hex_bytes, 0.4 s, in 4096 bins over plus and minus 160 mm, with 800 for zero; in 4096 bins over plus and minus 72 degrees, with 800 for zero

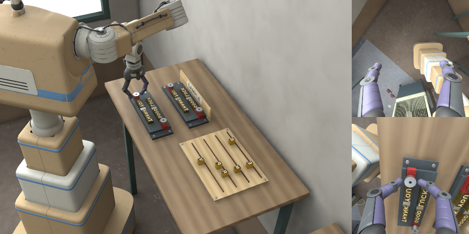R -171 1196 1443, 0 100 0, 87 0 49, 32, tips 0 -25 146, 0 24 146. L -698 964 1661, 0 100 0, 96 0 -28, 126, tips 0 75 146, 0 -74 147. Base. Camera 1239, 0 68 73, 100 0 0

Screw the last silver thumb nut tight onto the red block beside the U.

7FE8177FF8007FE565BF08008008008008008008008047FE800800800000800800800800800800800800800
